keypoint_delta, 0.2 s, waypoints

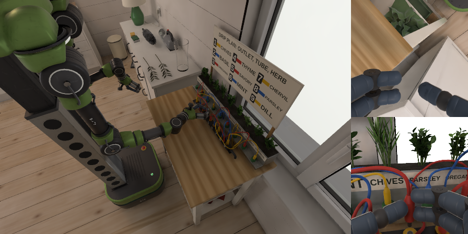R 130 766 684, 97 6 25, 26 -8 -96, 3, tips 0 -10 126, 12 10 130, -12 10 130. L -335 766 890, 49 87 -3, -76 44 48, 18, tips 0 18 129, 12 -17 130, -12 -17 130. Base. Camera 1608, -7 77 64, 100 9 0

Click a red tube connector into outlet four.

R500504500501500496499500504t500513491i500489493m500487492 L500500500497503502504498498t500500500i500500500m500500500 B500501500
